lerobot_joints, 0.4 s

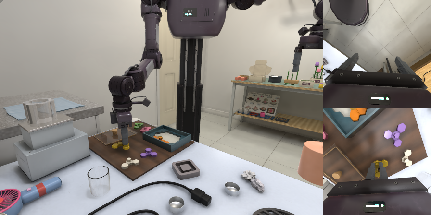R joints 11 -2 9 71 22 -81 40, 493 -289 50, 0 0 -100, 94 35 0, 11. L joints -14 105 -3 116 -68 6 119, 362 423 305, 0 0 -100, 0 100 0, 110. Torso joints 873. Base. Camera 1109 -116 370, -96 -5 -29, -5 100 0
{"right_j1.pos": 11.2, "right_j2.pos": -2.0, "right_j3.pos": 8.9, "right_j4.pos": 70.9, "right_j5.pos": 21.6, "right_j6.pos": -80.7, "right_j7.pos": 39.7, "right_grip.pos": 10, "left_j1.pos": -13.7, "left_j2.pos": 104.7, "left_j3.pos": -3.0, "left_j4.pos": 116.1, "left_j5.pos": -68.4, "left_j6.pos": 5.5, "left_j7.pos": 118.5, "left_grip.pos": 100, "t1.pos": 873.1, "forward.pos": 0.0, "left.pos": 0.0, "turn_left.pos": 0.0}

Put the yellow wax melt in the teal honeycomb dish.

{"right_j1.pos": 7.7, "right_j2.pos": -0.7, "right_j3.pos": 5.0, "right_j4.pos": 78.7, "right_j5.pos": 16.6, "right_j6.pos": -85.8, "right_j7.pos": 32.1, "right_grip.pos": 0, "left_j1.pos": -13.7, "left_j2.pos": 104.7, "left_j3.pos": -3.0, "left_j4.pos": 116.0, "left_j5.pos": -68.4, "left_j6.pos": 5.5, "left_j7.pos": 118.5, "left_grip.pos": 100, "t1.pos": 873.1, "forward.pos": 0.0, "left.pos": 0.2, "turn_left.pos": 0.0}
